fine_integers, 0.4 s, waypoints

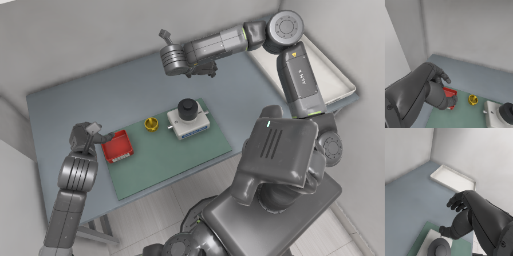R 482 -177 1131, 27 -11 -96, -18 -98 6, 53, tips 15 13 124, 21 81 125, 4 81 125, -12 82 122, -27 84 110. L 447 211 1172, 26 -63 -74, -94 -34 -3, 22, tips 15 -20 124, 15 -69 125, 6 -44 74, -10 -40 66, -21 -39 59. Base. Camera 3 218 1825, 38 -30 -88, -62 -79 0
48174,-17695,113065,30117,-2573,4286,5276,1466,1347,12424,2097,8098,12485,401,8148,12539,-1245,8232,12169,-2739,8398,10955,44657,21148,117175,21316,-15115,8571,2184,1514,-1955,12438,1545,-6916,12534,612,-4364,7391,-973,-3966,6596,-2129,-3902,5920,0,0,0

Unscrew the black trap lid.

47181,-15267,110157,27835,-13976,570,5323,1457,1273,12418,2094,8114,12464,401,8107,12535,-1246,8210,12167,-2737,8403,10953,47835,14210,107599,20477,-16151,7487,1892,1441,-2279,12420,1545,-7016,12534,612,-4364,7491,-973,-4066,6596,-2129,-3902,6020,16,14,3
